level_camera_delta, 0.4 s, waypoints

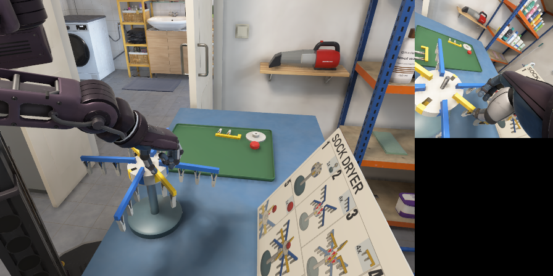R -97 340 456, 0 100 8, 81 -5 58, 22, tips 13 22 104, 20 56 105, 5 57 105, -8 34 55, -18 33 50. Base. Camera 556, -1 52 86, 100 1 0

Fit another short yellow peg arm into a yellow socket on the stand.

R499531500500500500499t500500500i500500500m500499499r500500500l501500500 B500500500
